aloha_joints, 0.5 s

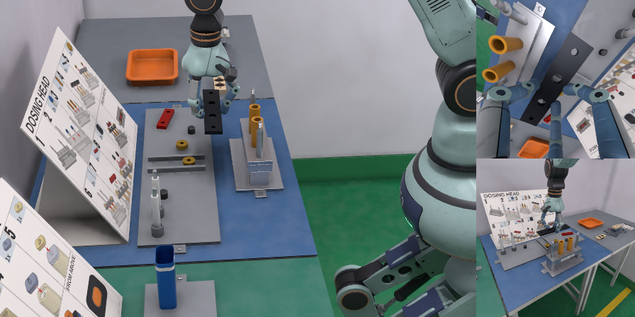R joints 7 17 96 1 55 -10, 478 -61 143, 2 0 -100, 100 4 2, 36, tips 0 -36 147, 18 11 145, -18 11 145. Torso joints 202. Camera 457 1102 811, -3 -82 -56, -100 3 1
[0.126, 0.297, 1.679, 0.026, 0.968, -0.181, 0.25, 0.000, -0.036, 0.147, 0.018, 0.011, 0.145, -0.018, 0.011, 0.145, 0.202]

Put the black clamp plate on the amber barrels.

[0.163, 0.064, 1.934, 0.031, 0.956, -0.232, 0.14, 0.000, -0.024, 0.144, 0.018, 0.004, 0.144, -0.017, 0.003, 0.144, 0.202]
